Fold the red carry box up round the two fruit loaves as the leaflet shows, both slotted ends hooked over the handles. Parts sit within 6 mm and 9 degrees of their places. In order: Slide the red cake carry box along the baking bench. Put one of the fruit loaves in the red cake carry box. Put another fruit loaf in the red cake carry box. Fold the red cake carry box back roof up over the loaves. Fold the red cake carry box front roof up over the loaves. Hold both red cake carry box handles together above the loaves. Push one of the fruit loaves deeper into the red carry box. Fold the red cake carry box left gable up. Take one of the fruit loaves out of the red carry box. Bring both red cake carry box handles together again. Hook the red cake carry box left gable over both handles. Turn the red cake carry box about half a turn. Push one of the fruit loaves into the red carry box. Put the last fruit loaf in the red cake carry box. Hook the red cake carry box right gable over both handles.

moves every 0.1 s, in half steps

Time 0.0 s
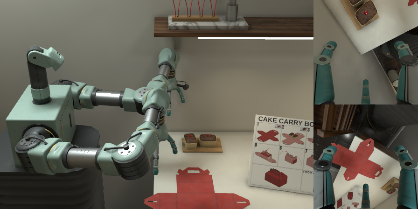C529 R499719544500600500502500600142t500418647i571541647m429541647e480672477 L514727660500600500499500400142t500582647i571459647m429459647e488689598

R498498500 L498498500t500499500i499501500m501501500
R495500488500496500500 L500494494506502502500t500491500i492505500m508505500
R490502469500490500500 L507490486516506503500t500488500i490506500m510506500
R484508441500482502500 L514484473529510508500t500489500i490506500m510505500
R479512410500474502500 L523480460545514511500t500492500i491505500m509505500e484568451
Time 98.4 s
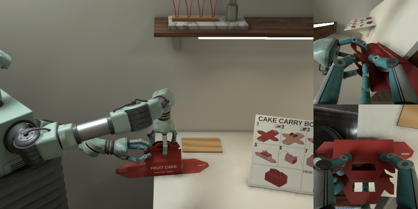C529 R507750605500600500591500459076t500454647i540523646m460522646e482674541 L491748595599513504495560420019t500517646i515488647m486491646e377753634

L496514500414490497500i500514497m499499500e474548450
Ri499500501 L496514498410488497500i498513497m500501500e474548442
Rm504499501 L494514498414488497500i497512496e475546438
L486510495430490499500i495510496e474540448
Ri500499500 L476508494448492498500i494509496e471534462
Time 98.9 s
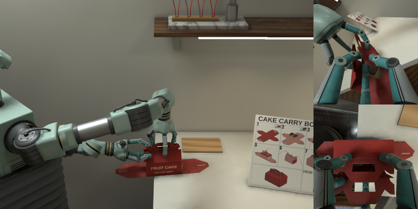C529 R507750605500600499591500459076t500454647i539524647m459524647e482674541 L491751595599514503502507400021t500518647i520495647m485491647e372762624

L460504493468496498500i494508496
Rm506498500 L448500492t500499499i494508496
Rm506498500 L444498494496500500500i494507496
L446498494502500500500t500498499i495505497
Ri500500499m504498499 L450502498519498508500i496497499
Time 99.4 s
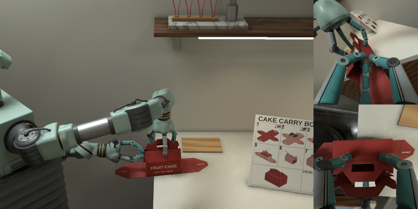C529 R507750605500600499591500459074t500454647i539523647m462522647e482674541 L483752594599514503504494400017t500518647i515501644m485491647e364768621

L454508504541496517500i500492502e492498519
Rm501500499 L457512509560494527500i502491503e506490521
Ri500501500m499500500 L463516511570492531500e519484515
Rm499501500 L469516512566492529500i502496501
Rm499501500 L477514510554494524500
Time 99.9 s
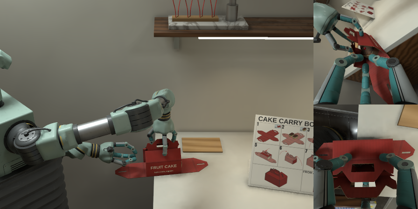C529 R507751605500600500591500459073t500454647i539523646m463522646e482674541 L474755596595526515506533406017t500517646i514492646m485491647e364767624

Ri501501500m498501500 L483508507535496517500
L490502503519498509500
hold
Rm499500500
Ri500501501 L498496500
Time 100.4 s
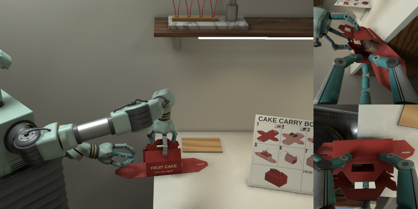C529 R507751605500600500591500459075t500454647i540523646m461523646e482674541 L472757597593531521504548412018t500517646i515491646m485491647e365767623

hold
Rm499500501
hold
hold
hold
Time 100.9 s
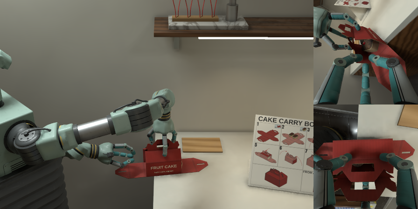C529 R507751605500600500591500459077t500454647i540523647m459523647e482674541 L472757597593531521504548412018t500517646i515491646m485491647e366767623

hold
Rm501499500
hold
Rm502499499
hold
